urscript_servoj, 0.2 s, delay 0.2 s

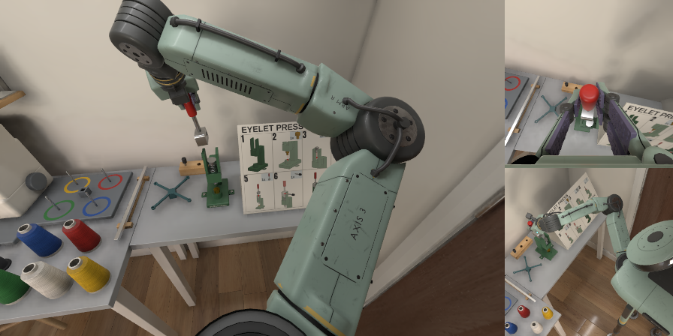R joints 40 112 -60 110 79 -93 -126, 749 159 365, 70 7 -71, 27 -95 17, 24. Torso joints 606. Base. Camera 240 -1 583, 75 -1 -66, -1 -100 0
servoj([0.6989, 1.9538, -1.0539, 1.9280, 1.3821, -1.6201, -2.2044])
rq_move(205)
set_torso([0.606])
set_base([0.000, 0.000, 0.0000])

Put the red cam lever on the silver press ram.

servoj([0.7673, 1.9266, -1.0122, 2.0217, 1.3991, -1.6410, -2.1967])
rq_move(230)
